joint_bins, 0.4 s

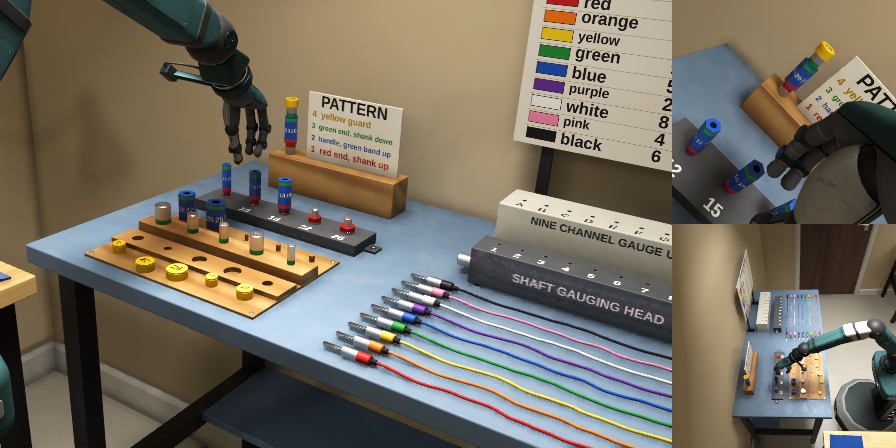R joints -7 32 85 24 0, 719 91 129, 3 0 -100, 99 11 3, 31, tips 15 24 124, 24 70 126, 7 70 125. Torso joints 567. Base. Camera -227 -685 505, 79 49 -38, 55 -84 5

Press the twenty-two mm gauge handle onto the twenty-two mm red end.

106 116 167 101 125 82 128 128 128 128 128 128 128 128 128 128 128 128 128
